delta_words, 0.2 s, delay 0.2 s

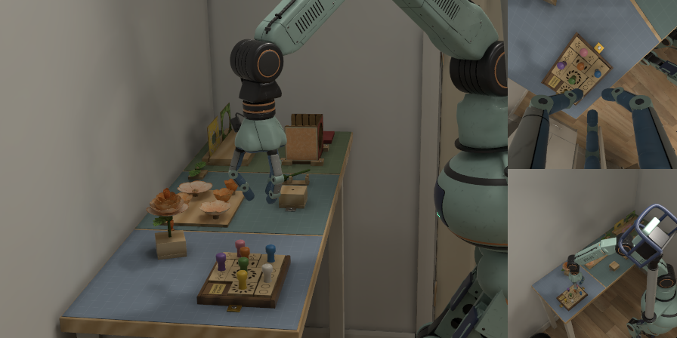R -4 529 1448, 1 100 0, 100 -1 2, 34, tips 0 -25 147, 21 12 147, -21 13 146. Base. Camera 1502, -1 32 95, 100 4 0

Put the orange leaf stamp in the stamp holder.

done
